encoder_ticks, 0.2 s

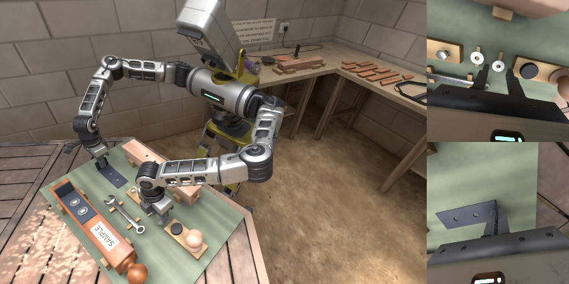R joints 105 43 -123 85 -76 68 -144, 504 -273 35, 0 0 -100, 0 -100 0, 4. L joints 95 23 -104 79 -83 79 -126, 512 105 56, 0 0 -100, 0 100 0, 38. Torso joints 324. Base. Camera 711 467 726, -60 -45 -66, -62 78 3
3242,2541,643,3012,1181,2826,405,4,3130,2315,863,2943,1105,2948,614,38,324,0,0,2048

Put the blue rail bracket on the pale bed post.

3269,2548,654,3022,1189,2857,406,0,3130,2316,863,2946,1104,2947,615,38,324,0,0,2048
